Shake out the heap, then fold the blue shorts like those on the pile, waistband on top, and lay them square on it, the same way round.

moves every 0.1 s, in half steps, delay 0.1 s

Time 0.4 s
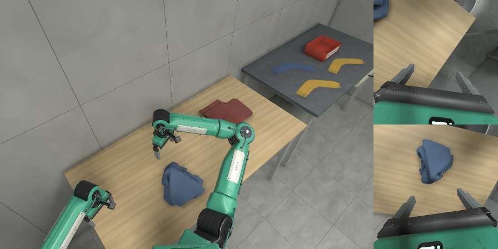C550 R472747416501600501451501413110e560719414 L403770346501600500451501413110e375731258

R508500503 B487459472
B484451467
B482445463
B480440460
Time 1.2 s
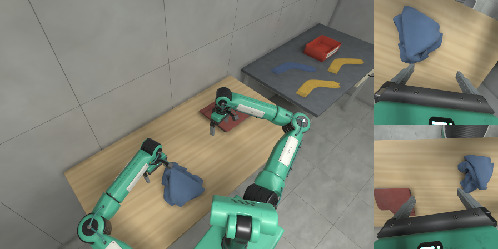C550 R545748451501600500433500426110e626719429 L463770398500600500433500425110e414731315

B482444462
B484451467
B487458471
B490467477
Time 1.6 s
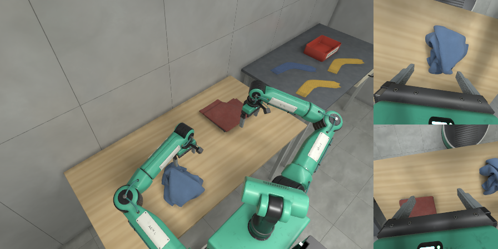C550 R584748462501600500426500433110e664719432 L497770418500600500426500433110e439731342

B493477484
B496488492
hold
hold
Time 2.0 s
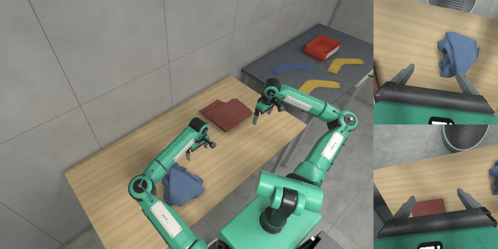C550 R599748465501600500423500436110e680718432 L510770425500600500423500436110e451731353

hold
hold
hold
R488500492500504500500 L495496494
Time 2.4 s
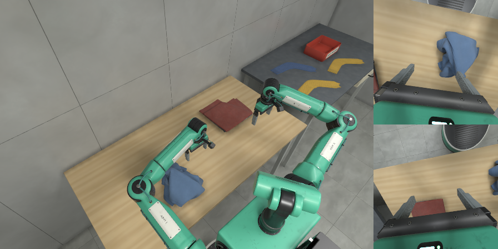C550 R598748465501600500423501436110e680719431 L509770425500600500423500436110e452731353

R469500486500508500494e480490514 L484494485500498500500
R459502482500512500500e472492520 L478492481
R455506483498514501496e470490521 L476492482500496500500
R453508484498514501500e467482520 L478490481500496500500
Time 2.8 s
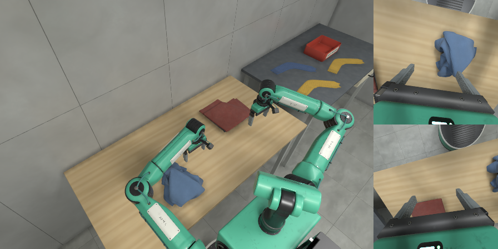C550 R591748463501600500419501442100e677717434 L506769422500600500424500435110e450731351

R450508481498516501496e464472517 L475490479500496500500
R446510479498518501500 L471492476500496500500
R441512477498520501494 L470490474500496500500
R436516477498520501500 L468490473500496500500e478484471
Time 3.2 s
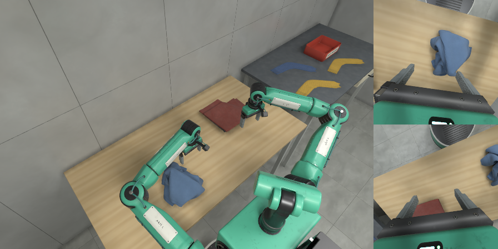C550 R580751459501600498412500452090e670712437 L500768418500600500426500433110e445731346

R434518477498520501495 L464490470500496500500e477466464
R434520477496522502500 L463490468500494500500
R434522476496524502494 L463490467500494500500
R432526476498524501500e437472516 L460494466500496500500
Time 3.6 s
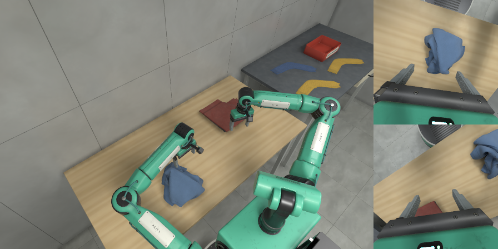C550 R566756455500600496405498467079e659706441 L493766412500600500429500430110e440726339

R429528475498524501493e434472515 L456492463500494500500
R429528475496526502500e432476514 L457492460500494500500
R429530475496526502494 L457494460500494500500
R430532477498526501500 L456496461500494500500
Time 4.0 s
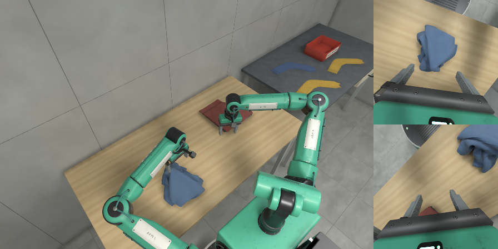C550 R551762450499600494401498486066e646700444 L483765405500600500431500427110e434726330

R430534477498526501494 L455496459500494500500
R433534478496526502500 L455496459500494500500
R434536477496524502500e426494508 L454496457500494500500
R437536478498520501500e426494506 L454498457500494500500
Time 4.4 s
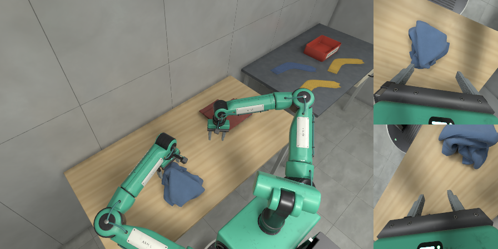C550 R536770446497600492400498505060e631698447 L473764396500600500435500424110e428727319

R437538478498516501495e424502507 L454498457500494500500
R438540480498512501500 L454498457498494501500
R443546482497512499500 L455500455498492501500
R446548483498512501500 L459500455500492500500
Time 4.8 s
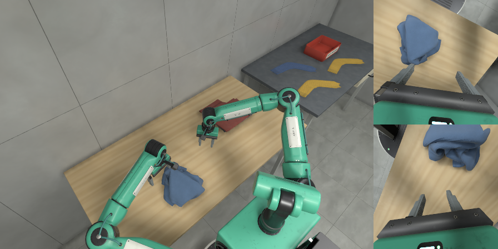C550 R522780442497600491401498517055e615697448 L463764387500600500439500421110e424729308

R448546482498512501496 L459502455500494500500e488502446
R450546483498512501500 L461502454501494502500
R453548484498510501500 L461500454501492502500
R457548487498510501500e442522498 L463500458500494500500
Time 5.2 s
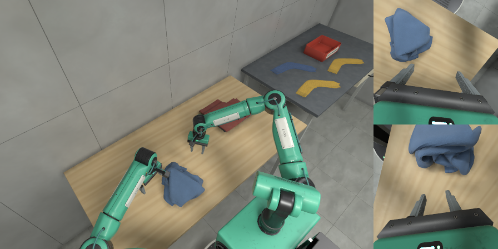C550 R510790439496599489403499526051e601702449 L454765378500600500443500418110e421729295

R459546488498510501497 L465502459500494500500
R464544488498508501500 L469502461500494500500
R469542490498508501500 L470502463498496501500
R472538491498508501500 L473502466498496501500
